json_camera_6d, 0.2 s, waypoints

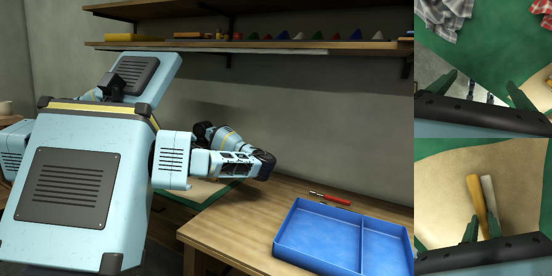R -26 161 1228, -4 96 27, 56 -20 81, 21. L -382 -15 1275, -5 96 27, 99 8 -9, 110. Base. Camera 513, 5 -96 -27
{"right": {"position": [-0.026, 0.161, 1.228], "rotation": [-0.829, -0.185, 0.528, 0.558, -0.199, 0.806], "gripper": 0.021}, "left": {"position": [-0.382, -0.015, 1.275], "rotation": [0.107, -0.259, 0.960, 0.993, 0.078, -0.089], "gripper": 0.110}, "base": [0.000, 0.000, 0.000]}

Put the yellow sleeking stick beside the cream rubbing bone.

{"right": {"position": [-0.027, 0.163, 1.227], "rotation": [-0.829, -0.185, 0.528, 0.558, -0.199, 0.806], "gripper": 0.009}, "left": {"position": [-0.382, -0.015, 1.275], "rotation": [0.106, -0.260, 0.960, 0.993, 0.079, -0.089], "gripper": 0.110}, "base": [0.000, 0.000, 0.000]}
